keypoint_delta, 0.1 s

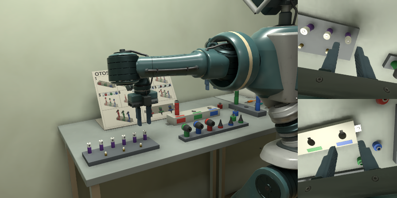R 309 299 1374, 0 100 1, 89 -1 45, 41. L -36 354 1030, 0 100 0, 89 -1 45, 30. Base. Camera 1248, -1 24 97, 100 5 0

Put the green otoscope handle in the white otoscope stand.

R546500526501500500501500500 L500500500 B500500500
